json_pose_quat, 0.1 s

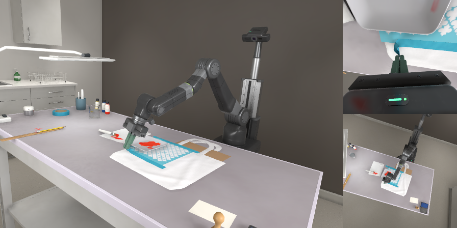R 756 -252 43, 34 -21 -92, 0 98 -22, 1. Camera 1458 490 450, -79 -57 -23, -59 80 7
{"arm": {"position": [0.756, -0.252, 0.043], "rotation": [0.173, -0.017, 0.979, -0.110], "gripper": 0.001}}

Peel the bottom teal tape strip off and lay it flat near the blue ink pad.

{"arm": {"position": [0.755, -0.244, 0.043], "rotation": [0.174, -0.020, 0.976, -0.127], "gripper": 0.000}}
